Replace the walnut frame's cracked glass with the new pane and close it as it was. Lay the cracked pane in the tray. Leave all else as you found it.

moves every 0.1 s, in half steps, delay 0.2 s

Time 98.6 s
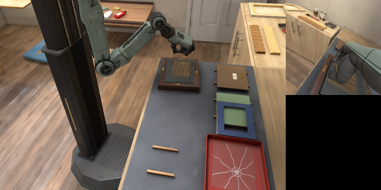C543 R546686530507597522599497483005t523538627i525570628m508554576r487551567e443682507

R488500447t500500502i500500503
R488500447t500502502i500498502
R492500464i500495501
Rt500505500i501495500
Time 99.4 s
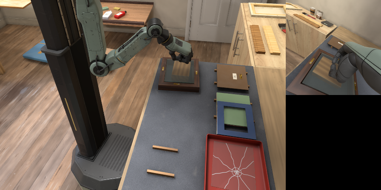C543 R543686517507597521599497483000t522545629i525564631m508553590r487548580e439682507

R500476500t500501500i499503500
R500472500t500499500i500502500
R502474501t500496500i499504500
R502484501t500491500i499508500
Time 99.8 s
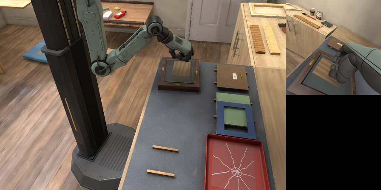C543 R543682517507597521598496483000t522543629i524570631m508553590r487548580e442682507

Rt500489500i499510500
Rt500489500i499511500
Rt500489502i499510500
Rt500493500
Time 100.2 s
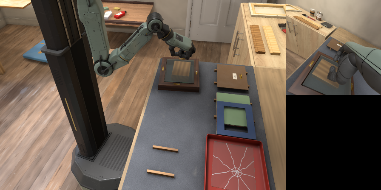C543 R543680517507597521599497483020t522529629i523584631m508553590r487548580e444682507

hold
hold
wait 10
R503504514497500501500
R504512530493500501500
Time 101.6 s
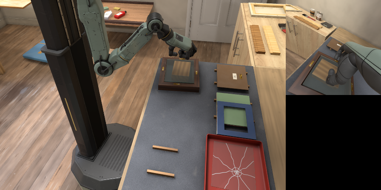C543 R543680517507597521599497483027t522524629i523588631m508553590r487548580e444682507

R507526549487500501500
R510542561481498503500
R512550568481498503500
R513550567482500501500
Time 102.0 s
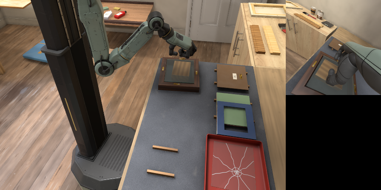C543 R545684525506599514599497483027t522524629i523588631m508553590r487548580e444682507

R510542557484500502500
R508532543490500502500
R503518523496500500500
R501504507
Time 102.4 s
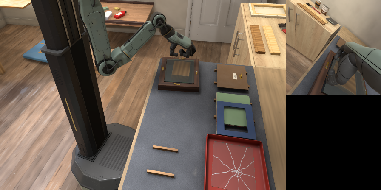C543 R547694537504600500599497484027t522524629i523588631m508553590r487548580e447682509

hold
hold
hold
hold
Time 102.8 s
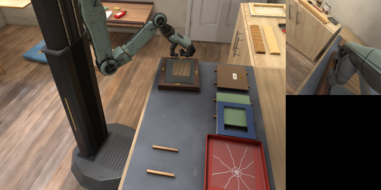C543 R547696539504600499599496484027t522524629i523588631m508553590r487548580e447682509

R501510498
R499518497500498500500
R498518499
R500512500
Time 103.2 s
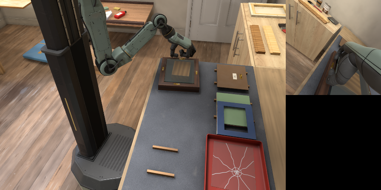C543 R547698539504600499599496485027t522524629i523588631m508553590r487548580e446682508

hold
hold
Rt500502500i500498499
Rt500505500i500495499
Ri500495500
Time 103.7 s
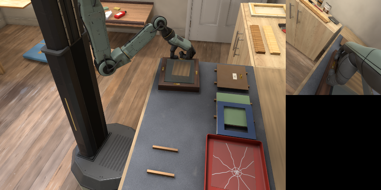C543 R547699539504600499599496485027t522524628i523587631m508553590r487548580e445682508

Rt500504500i500495500
Rt500503500i501495500
Ri501495500
Rt500502500i501495500
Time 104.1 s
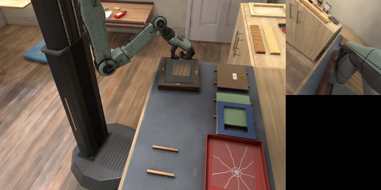C543 R547699539504600499599496485018t522530628i523581630m508553590r487548580e445682508

Rt500503500i500495500
Rt500504500i499500500
Rt500501499i500498499
Rt500506498i501493497m500500497r500500497
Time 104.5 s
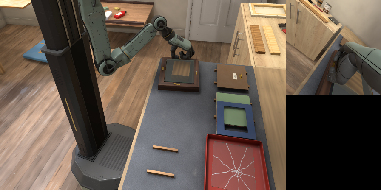C543 R547699539504600499599496485014t522532629i523578631m508553590r487548580e445682508

R500502500t501510496i502488494m500499496r500500496
Rt501512496i502486494
Rt501513495i503485494m500500496r500500496
Rm500500496
Ri503485493m500500496r500500497
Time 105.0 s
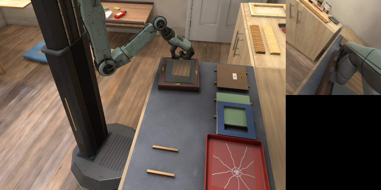C543 R547699539504600499599496485013t522533629i523578631m508552586r487548576e445682508

Rm500500496r500501497
R500502500
R500498500502500501500m500500496r500501497
R501494498504502500500
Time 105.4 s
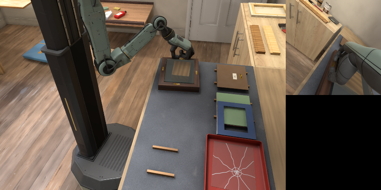C543 R547699539504600499599496485013t522533629i524578631m508552580r487549572e445682508

Rm500501497r500501497
hold
hold
Rm500501500r500501499
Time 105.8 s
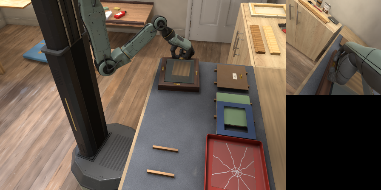C543 R547698539504600501599497484014t522533629i524578631m508553576r487550568e445682508

hold
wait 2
R503498499
R503494499503500499500
R501490498
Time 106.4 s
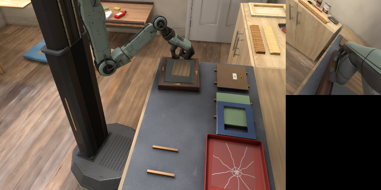C543 R548698539504600501599497484014t522533629i524578631m508554576r487551567e445682508

R499488497504500500500
R499486497507500499500
R498484495507500499500
R498482495507500499500
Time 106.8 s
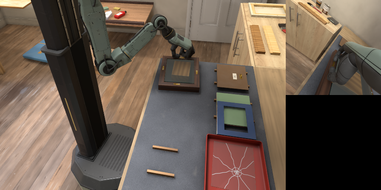C543 R548695538504600506599497484014t522533629i524578631m508554576r487551567e445682508

R500488496505500498500
hold
R500498500
hold
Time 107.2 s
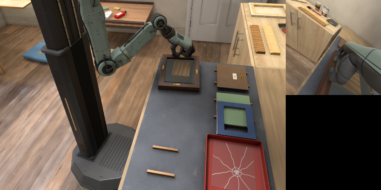C543 R548693538505599509599496484014t522533629i524578631m508554576r487551567e445682508

hold
R500486496507500499500
R499476493512500498500
R498472490512500498500
R498474490512500497500
R498474488512500497500
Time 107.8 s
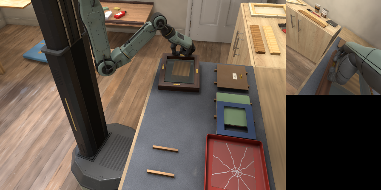C543 R547690537506599514599497484014t522533629i524578631m508554576r487551567e445682508

R498478488512500498500
R497486486
R495494481
R493498471
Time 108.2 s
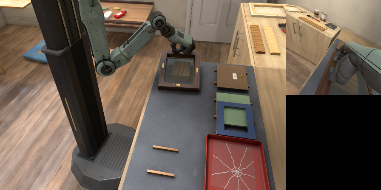C543 R547685535507597523599496484014t522533629i524578631m508554576r487551567e444682507

R490500463
R490502458
R490504457
R488502451497502501500
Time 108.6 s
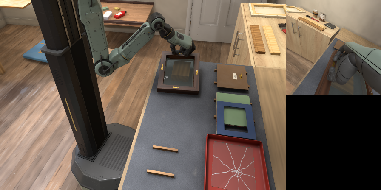C543 R546685528507597523599496484014t523533629i524578631m508554576r487551567e441682507

R487502449
R488502447498500499500
R489502445
R487500444497500501500
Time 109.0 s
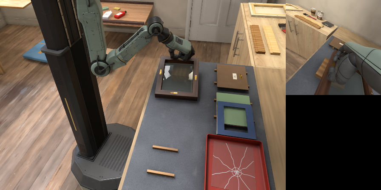C543 R543686518507597522599497483014t523533629i524577631m508554576r487551567e438682507

R486498446
R488498447
R488500447
R488504447497500501500
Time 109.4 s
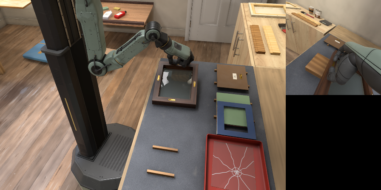C543 R540686505507597522599497484014t523533630i524577631m508554576r487551567e437682508

R488506447496500500500
R487508449494500499500
R488512451491500500500
R488518451490500502500
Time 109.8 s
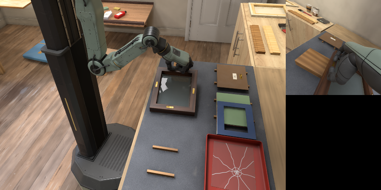C543 R538687494507598520599496484014t523533630i524577631m508554576r487551567e437682509

R489522454488500503500
R490524457486500503500
R491526461486500503500
R491528474484500502500
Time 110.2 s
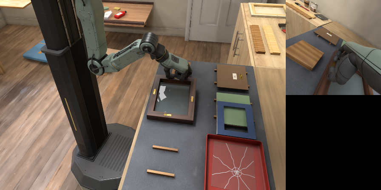C543 R535692483505599512599497484014t523533630i524577631m508554576r487551567e437682510

R494526489485500500500
R499520497489500500500
R499512502493500501500
R501504503496500500500
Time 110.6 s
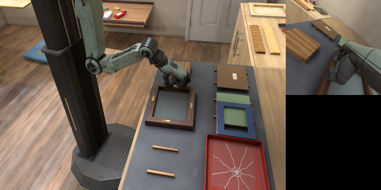C543 R534698477504600502599496484014t523533629i524577632m508554576r487551567e433681512

hold
hold
R500502500t500507497i501492497
Rt501500500i500499500
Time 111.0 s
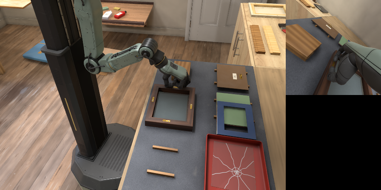C543 R534699478504600499599496485014t523533629i524578632m508554576r487551567e432681512

Rt500499500i500501500
hold
Rt500498500i500502500
Rt500498500i500502500
Rt500495501i500505500
Rt500495500i499505500
Rt500495500
Ri500501500
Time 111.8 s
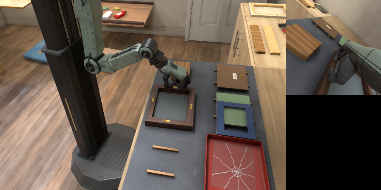C543 R534699478504600499599496485020t523529629i524581631m508554576r487551567e432681512

R500498500t499496500i499504500m500499505r500498505
R500492500i499503499m500498509r500497507
R501480503t499498500i499503499m500498509r500497508
R503466508t500501500m500500507r500499507
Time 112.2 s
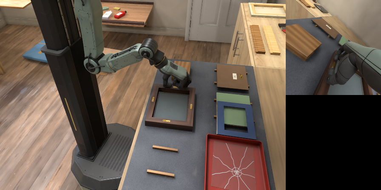C543 R534699478503600499599496485026t523524629i523586631m508553579r487550570e432681512

R502460512t500501500i500502500m500500504r500500505
R502460512i500501500m500501503
R501472507m500500502
R501488503r500500501
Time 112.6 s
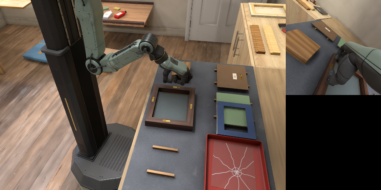C543 R534691479504600499599496485027t522524629i522588630m508552588r487548578e436682510

R500498500502500501500
hold
R500500500
hold
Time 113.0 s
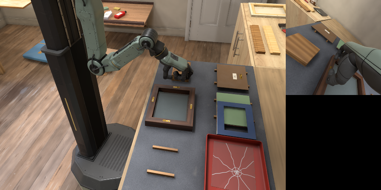C543 R534689480504600499599496484027t522524629i522588630m508552590r487548580e437682509

hold
Rt500499501i500503501m500500501
Rt500488511i499519505m499506513r500500507
Rt500467516i501541505m497533540r498511531
Rt498449506i504550498m497570541r496554553
Rt496449488i506539492m498589520r494598535
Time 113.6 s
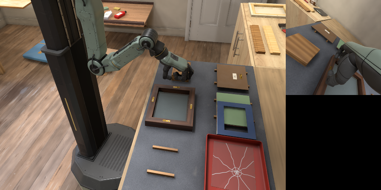C543 R534689480503600499599496484057t523510641i521610636m507561610r486549592e437682509

Rt496466482i504525491m500564499r499585511
Rt498484487i502513494r502552488
Rt501492493m501513494r502519490
Rt501498497r501509494
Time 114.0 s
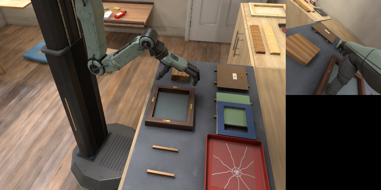C543 R534689480503600499599496485115t518458629i527653627m505649630r483648628e437682509

Rt501500499i500500501m500502500r500501500
R508496491t500500499i500499500m500501500r500498503
R518490478t500506504i500496502m500498501r500497504
R536492457t500502501i500497502m500498502r500499501
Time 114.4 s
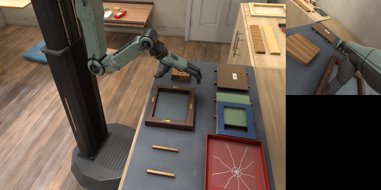C543 R535688479504600499599496484115t520457626i527654627m505655628r484654625e438682509

R551502437502502501500t500501501i500501500m500499501r500498502
R561506426t500507505i500496503m500497502
R562508422t500502502i500500501m500498502r500498502
R562508422501502498500t500502502i500497504m500497504r500498501
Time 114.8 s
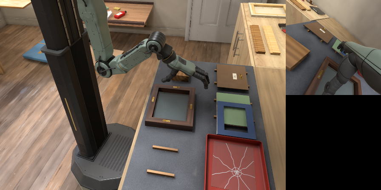C543 R545688467503600501599497484115t519461629i527652628m505653629r484652627e452681502

R561508424503502499500t500504503i500499501m500499501r500497502
R563506425t500499499i500499500r500499500
R564508423500502500500t500500502i500497502m500497502r500498502
R564508423t500502502i500498501m500499501
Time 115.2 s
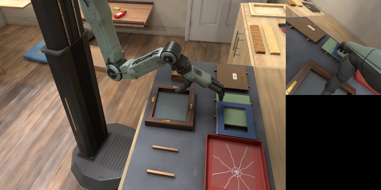C543 R559690450503600503599498483115t520465632i527650631m505650632r484649629e466678490

R564508423501502498500t500500499i500502499m500501500r500501500
R562508422t500500501i500499501m500499501r500499501
R564510423t500505503m500498501
R563512425499502497500t500499500i500501500m500500501r500499500
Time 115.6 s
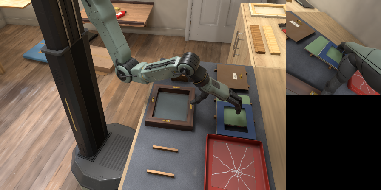C543 R573692433502600504598499482115t520464633i527649631m505649633r484649630e479671479

R561512426501502498500t500499500i500499501m500499501r500499500
R550514441t500504503i500497502m500498501r499500500
R533518460499502497500t500499499i501500500m500499500r500501500
R518516479t500499500i501500500
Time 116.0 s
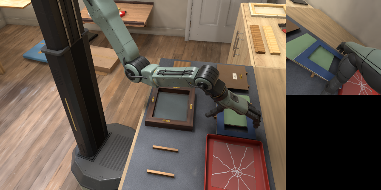C543 R586695417502600505598499481115t520466635i527647633m505647635r484647630e490661468

Rt500505503i500497502m500498501
Rt500513507i499492504m500495502r500499500
Rt500497498i500501500m500501500r500499500
R500502500t500493496i500503499m500502500
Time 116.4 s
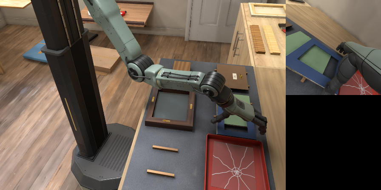C543 R588696414503600505598498481115t520472638i527643635m505645635r484648630e491660466

hold
hold
hold
R503508499
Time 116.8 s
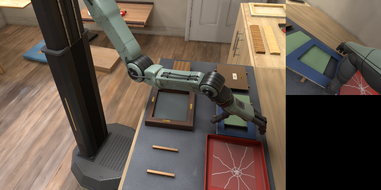C543 R588697414503600505598498481115t519465635i527646634m505647635r484647630e491660466

R503516497
R503520497
R501518498
R500518500
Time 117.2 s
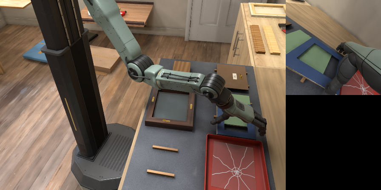C543 R588700414503600505598498481115t519465635i527646634m505647635r484647630e491660466

R500516500
R500510500
hold
hold
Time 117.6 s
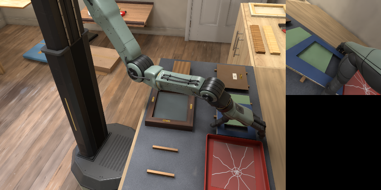C543 R588703414503600505598498481115t519465634i527646634m505647635r484647630e491660466

Rt500499500i500497503m500497503r500498503
Ri500493506m500493506r500494505
Ri500490508m500490508r500491507
Ri500489508m500489508r500490508
Ri500498501m500494504r500490507
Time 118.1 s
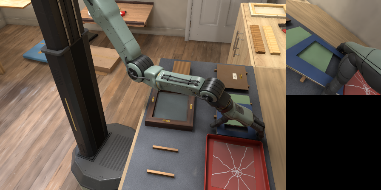C543 R588703414503600505598498481115t519464634i527640640m505640641r484642635e491660466

Rt500501500m500494503r500495503
Rt500512507i500490504m500496500r500495503
Rt500526512i499480507m500492501r500496501
Rt501536513i499474508m500490501r500494502
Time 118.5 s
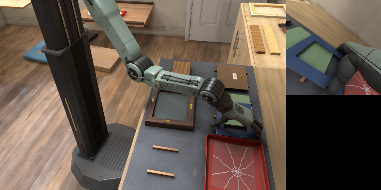C543 R588703414503600505598498481115t520465636i527636642m505632646r484633642e491660466

Ri499473507m500489501r500492502
Rt499529509
Rt498529509
Ri500473507
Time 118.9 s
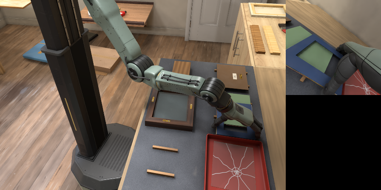C543 R588703414502600505598499481115t522471640i527636643m505631646r484633642e491660466

Rt497528508
hold
Rt496528508m501489501r501493502
hold
R500498500t495527508
R500494500
R500486500
R502474501t495526508m500488502
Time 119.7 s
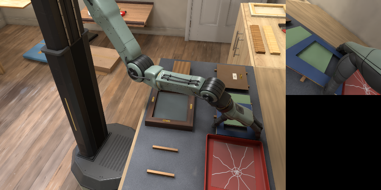C543 R588702414502600505598499481115t521471640i527635643m505631646r484633642e491660466

R500474500
R500486500
Rt495525508m501489502
hold
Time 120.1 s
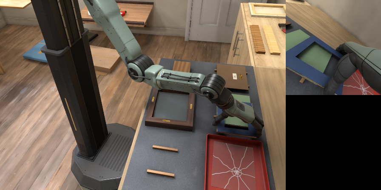C543 R588698414503600505598498481115t520471640i527635643m505631646r484632642e491660466

hold
Rt496523507
hold
Rt497521507i500475507
hold
R488496503
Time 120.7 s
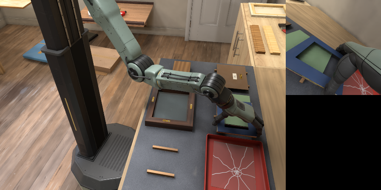C543 R588698414503600505598498481115t519471640i528635643m506631646r484633642e491660466

R465488511
R439482519499500502500t497519507i499475507r500492503
R417478525497500501500
R404480530t497518506i499476507
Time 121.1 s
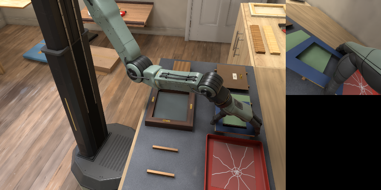C543 R583696415503600504598498480115t519470640i528635643m506631646r484632642e486664469

R399484532499500502500t497517505i499478506m500491501r499492502
R397490532498500504500t497515505m500492501
R395496531498500504500i499478506
R397500532i499477507m501490502r500493502
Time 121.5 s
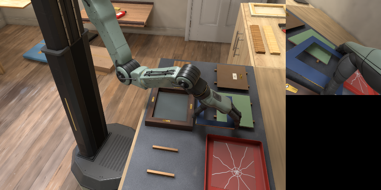C543 R562692422503600502598497480115t520471640i528635644m505630646r484632642e472673477

R396500533499500502500
R395500531498500504500
R397500532
R411502529501500503500
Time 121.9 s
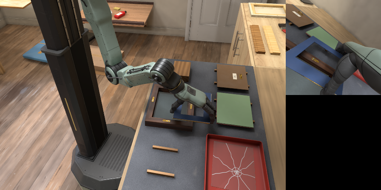C543 R539692429503600499598497480115t520471640i527635644m505631647r484632642e458679488

R432506521499500502500
R458506512t496513504i499477506
R482504505
Ri500478506
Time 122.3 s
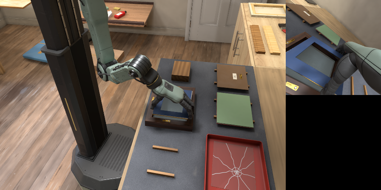C543 R522692434503600498598497480115t520471640i527635644m505631647r484632642e449681497

R501500498501500503500t495515505i500475507m501489502r501492503
Rt495518506i500473507m501487502r501491503
Rt495519506
Rt495518506m501488501r500490503
